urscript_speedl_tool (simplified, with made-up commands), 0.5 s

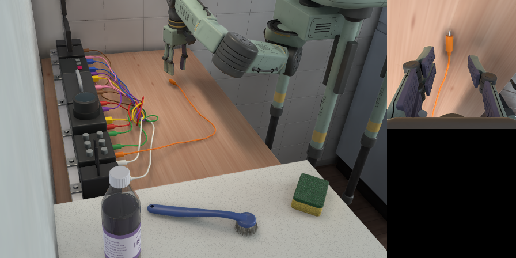R -17 642 1331, 0 100 0, 78 -1 63, 47. Base. Camera 714, 4 56 83, 100 -7 0

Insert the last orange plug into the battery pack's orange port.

speedl(in_tool([-0.001, -0.003, 0.030, 0.00, 0.00, 0.02]), a=5)
rq_move(188)
set_base([0.000, 0.000, 0.000])
